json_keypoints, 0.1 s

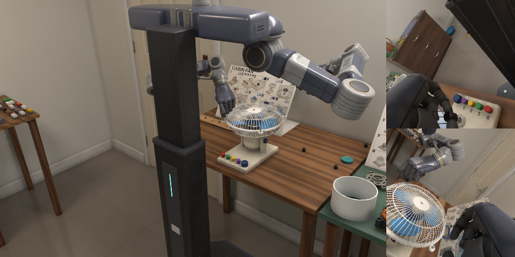R 364 -218 315, 0 30 -96, 2 95 30, 8, tips 18 30 107, 18 63 108, 6 43 74, -10 40 66, -21 39 59. L 209 64 191, 2 -10 -99, 64 76 -7, 3, tips 18 -33 106, 19 -58 108, 7 -45 63, -10 -43 57, -22 -42 51. Base. Camera -843 -822 811, 63 64 -44, 69 -72 -6
{"right": {"points": [363.5, -253.2, 429.4, 363.7, -231.1, 310.6, 364.3, -204.2, 318.9], "thumb": [17.8, 30.1, 106.7], "index": [18.1, 63.4, 108.3], "middle": [6.4, 43.2, 73.7], "ring": [-9.7, 40.0, 66.1], "little": [-21.1, 39.5, 59.3]}, "left": {"points": [205.9, 76.8, 310.0, 216.2, 73.1, 189.9, 201.2, 55.3, 191.5], "thumb": [17.7, -33.5, 106.2], "index": [18.5, -58.2, 108.3], "middle": [6.5, -45.2, 62.8], "ring": [-10.0, -42.5, 56.6], "little": [-21.9, -41.8, 50.8]}, "base": [0.0, 0.0, 0.000]}

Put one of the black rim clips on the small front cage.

{"right": {"points": [363.7, -253.4, 429.2, 363.9, -231.4, 310.4, 364.6, -204.2, 318.9], "thumb": [17.9, 30.2, 106.7], "index": [18.1, 63.3, 108.2], "middle": [6.4, 43.8, 73.1], "ring": [-9.7, 40.0, 65.7], "little": [-21.7, 39.5, 59.6]}, "left": {"points": [206.7, 73.4, 304.8, 215.9, 68.5, 184.8, 203.0, 53.2, 186.1], "thumb": [17.8, -36.4, 104.3], "index": [19.3, -53.7, 106.1], "middle": [6.6, -44.4, 63.5], "ring": [-10.1, -42.6, 56.7], "little": [-21.5, -41.8, 50.8]}}
